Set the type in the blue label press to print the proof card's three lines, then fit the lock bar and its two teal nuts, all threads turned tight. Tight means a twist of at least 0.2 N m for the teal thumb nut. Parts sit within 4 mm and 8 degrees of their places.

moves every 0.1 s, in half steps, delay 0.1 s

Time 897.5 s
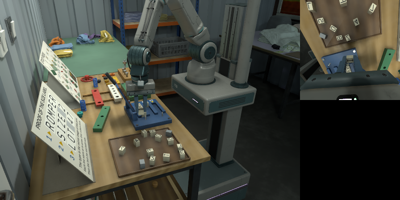C526 R488614462500600499402500482021e515496517

R524504632500480500500
R514524618502482500500
R508542598502484498500
R502546562
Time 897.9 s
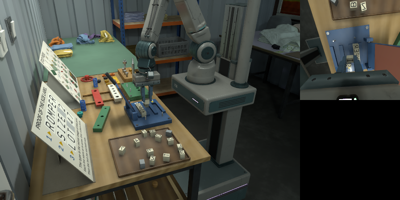C526 R492617488500600499405500468021e523488530

R500536528500496500500
R500520508
R500508502
hold
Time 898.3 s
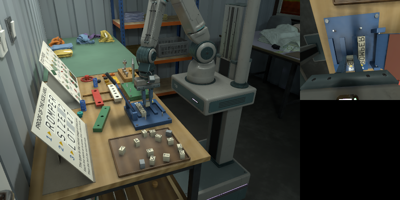C526 R492623493500600499406500465021e519490532

hold
R500502502
R500508504
R500514504
R500516504
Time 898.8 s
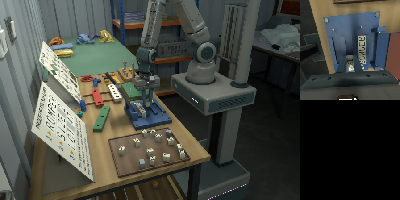C526 R492624494500600499406500465021e519490531

R498514504
R498510504
hold
R500502502
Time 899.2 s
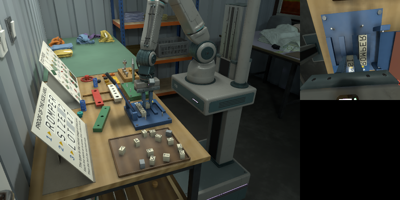C526 R492627494500600499406500465021e516492530

hold
hold
R500500502500500500510
R500500502500500500508
hold
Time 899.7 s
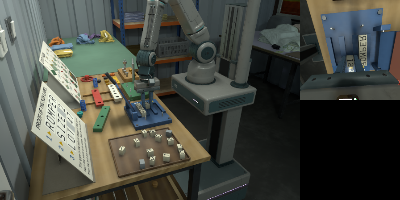C526 R492627495500600499406500465031e516492530

hold
R500494500
R500482500
R502472494500506500500
R506464484500516500500
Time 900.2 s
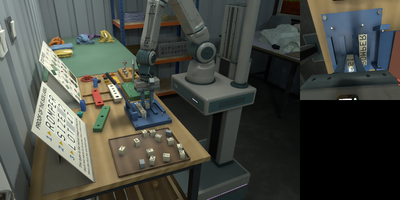C526 R492626495500600499406500465029e518491531

R514470460502536500500
R520482428502560500500
R520496400500578500500
R516500386500586500500
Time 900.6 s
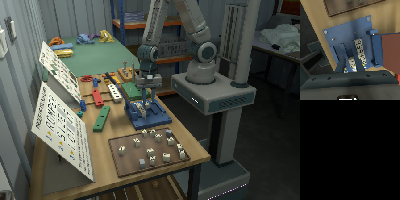C526 R495620484500600500400500497029e523490524

R506500380500590500500e494526424
R492500378498590500500e492532424
R478502386498588500500
R470500394498586500500
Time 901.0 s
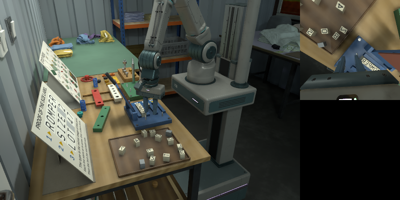C526 R496620462500600500414500551029e522494512

R470506416498572500500
R476518446500550500500
R484526474500528500500
R494526492
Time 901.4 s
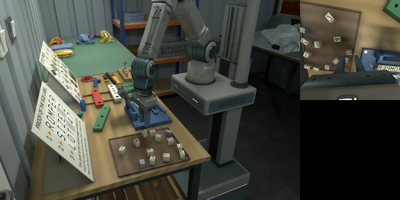C526 R490622444501600500452500588029e521503497

R500518500
R500510502
hold
R500500500
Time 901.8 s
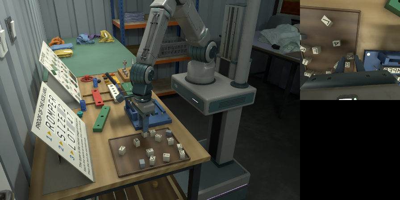C526 R489626443500600500454501589029e520504496

hold
hold
R500508500
R500516500
R500522500
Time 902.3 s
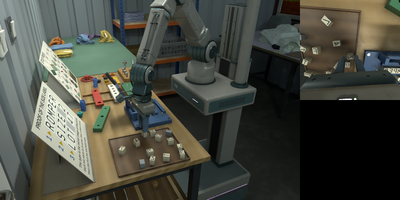C526 R489627443500600499454501589029e519505495

R500522500
R500516502
R500510502500500500471
hold
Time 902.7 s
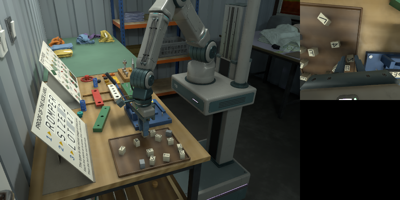C526 R489631443500600500454501589029e518506494

hold
hold
R498498500
R498490500
R500476500
